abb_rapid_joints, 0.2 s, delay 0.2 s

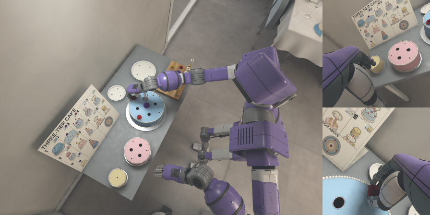R joints 73 8 -40 64 12 -70 39, 668 -74 849, 0 0 -100, 100 -9 0, 23, tips 15 26 124, 24 64 126, 7 64 125, -10 43 56. L joints -36 74 58 139 59 -64 40, 371 341 982, 0 0 -100, -100 0 0, 96, tips 15 12 123, 21 -106 124, 4 -106 125, -13 -107 122. Torso joints 443. Base. Camera 464 466 1901, 1 -44 -90, -98 -20 8
T_ROB_R: MoveAbsJ [73.2,8.0,-40.3,64.2,12.1,-70.4,38.5], vmax, fine, tool0;
T_ROB_R: g_MoveTo 23.0;
T_ROB_R: Set_thumb [15.0,25.9,124.4];
T_ROB_R: Set_index [24.0,63.7,125.8];
T_ROB_R: Set_middle [6.8,64.1,125.4];
T_ROB_R: Set_ring [-9.9,43.1,56.0];
T_ROB_L: MoveAbsJ [-35.8,74.2,57.7,139.3,59.3,-63.8,40.2], vmax, fine, tool0;
T_ROB_L: g_MoveTo 96.0;
T_ROB_L: Set_thumb [15.0,12.0,123.1];
T_ROB_L: Set_index [21.1,-105.7,124.2];
T_ROB_L: Set_middle [4.0,-106.2,125.3];
T_ROB_L: Set_ring [-12.6,-106.9,121.5];
Set_torso [442.6];
Set_base [0.0,0.0,0.0];

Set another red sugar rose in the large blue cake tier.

T_ROB_R: MoveAbsJ [72.4,7.5,-40.6,61.5,11.3,-67.3,38.7], vmax, fine, tool0;
T_ROB_R: g_MoveTo 8.4;
T_ROB_R: Set_thumb [15.8,38.0,121.8];
T_ROB_R: Set_index [23.1,58.6,124.5];
T_ROB_R: Set_middle [6.4,57.2,122.6];
T_ROB_R: Set_ring [-9.9,42.3,56.5];
T_ROB_L: MoveAbsJ [-35.7,74.3,57.7,139.3,59.3,-63.8,40.3], vmax, fine, tool0;
